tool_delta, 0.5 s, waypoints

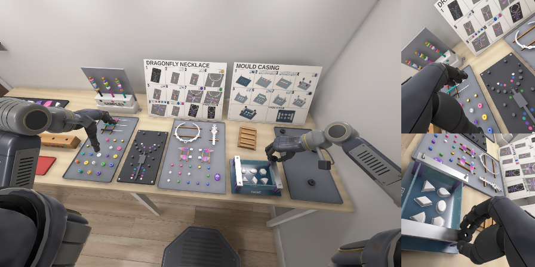R 311 580 312, 0 100 0, -92 0 39, 18, tips 16 31 124, 24 63 126, 6 64 125, -10 43 56, -22 42 51. L -333 435 328, 0 100 0, -9 0 -100, 96, tips 15 12 123, 21 -106 124, 4 -106 125, -13 -107 122, -28 -104 102. Base. Camera 664, 0 80 61, 100 0 0

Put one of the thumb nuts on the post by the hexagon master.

R503500500501501599486t501511497i498491497m501493497r500500500l500500500 L500500499500500500500 B500500500
